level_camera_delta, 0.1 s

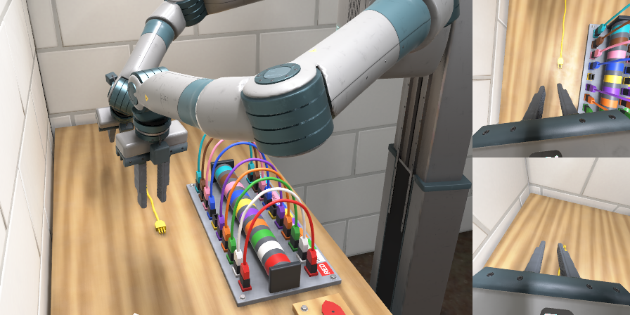R -334 606 1294, -28 70 65, 92 0 40, 32. L -179 560 893, -11 98 17, 85 0 53, 32. Base. Camera 710, 0 46 89, 100 1 0

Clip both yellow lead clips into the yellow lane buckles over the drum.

R506499511507504503500 L502506501495510497500 B500500500
